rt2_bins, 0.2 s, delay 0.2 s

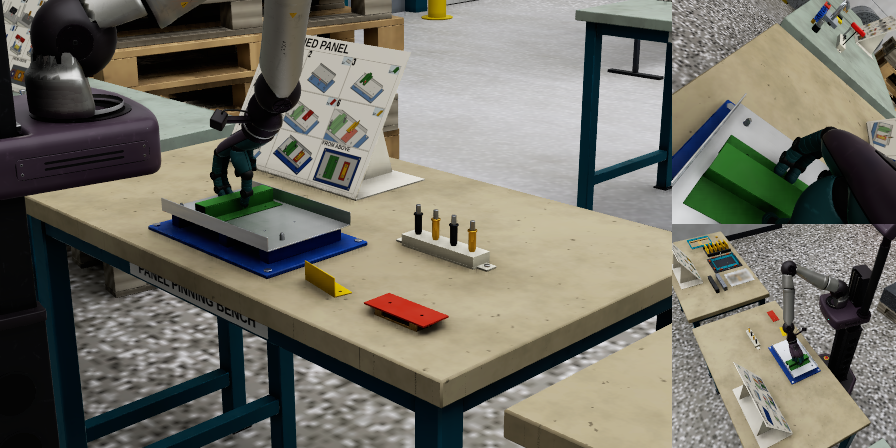R 391 212 62, 0 1 -100, -17 99 1, 37, tips 15 21 124, 23 72 125, 7 73 125, -10 40 65, -21 39 58. Camera -414 -1499 653, 48 81 -32, 86 -51 -2

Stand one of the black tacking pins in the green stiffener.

0 142 111 135 128 128 100 144 128 128 128 128 128 128 128 128 128 128 128 128 128 128 128
